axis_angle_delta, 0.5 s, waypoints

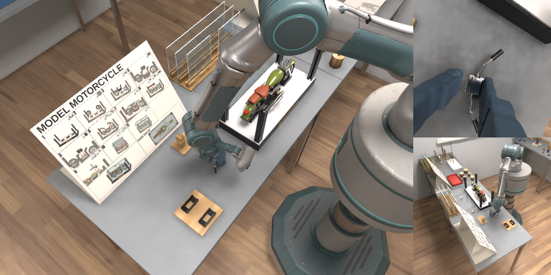R 439 269 775, -10 -28 -95, -98 -16 14, 29. Base. Camera 132 698 1706, 36 -42 -83, -78 -62 -2

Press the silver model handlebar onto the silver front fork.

position: 0.1 -0.1 -0.2; rotation: 0.26 0.96 0.12 0.1; gripper: 0.7
base: 0.0 0.0 0.0
